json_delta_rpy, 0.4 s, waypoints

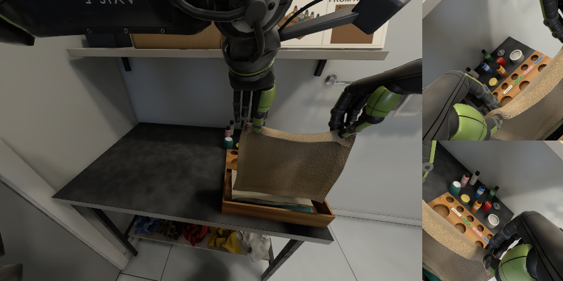R 383 -220 292, -1 6 -100, 98 21 0, 1, tips 16 45 122, 20 61 126, 4 61 125, -12 55 121, -27 57 109. L 378 -49 292, -1 -7 -100, -97 24 -1, 0, tips 18 -45 122, 22 -60 126, 4 -59 125, -13 -53 122, -28 -55 109. Base. Head 8 35. Camera 108 11 444, 81 11 -58, 14 -99 0

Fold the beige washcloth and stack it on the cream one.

{"right": {"position": {"x": -0.2, "y": -0.1, "z": -2.5}, "grip": 0.00, "thumb": {"thumb_x": 2.8, "thumb_y": 20.7, "thumb_z": -10.4}, "index": {"index_x": 0.1, "index_y": -17.3, "index_z": -6.3}, "middle": {"middle_x": 0.5, "middle_y": -8.8, "middle_z": -4.0}, "ring": {"ring_x": 0.0, "ring_y": -0.1, "ring_z": 0.0}, "little": {"little_x": -0.1, "little_y": 0.8, "little_z": 0.0}}, "left": {"position": {"x": -0.2, "y": -0.1, "z": -2.4}, "rotation": {"roll": -0.1, "pitch": 0.0, "yaw": 0.0}, "thumb": {"thumb_x": 1.0, "thumb_y": -21.1, "thumb_z": -11.3}, "index": {"index_x": -2.2, "index_y": 18.7, "index_z": -7.3}, "middle": {"middle_x": 0.5, "middle_y": 7.4, "middle_z": -3.8}, "ring": {"ring_x": 0.0, "ring_y": 0.1, "ring_z": 0.0}, "little": {"little_x": 0.1, "little_y": 0.0, "little_z": 0.0}}, "head": {"pan": -0.1, "tilt": 0.1}}
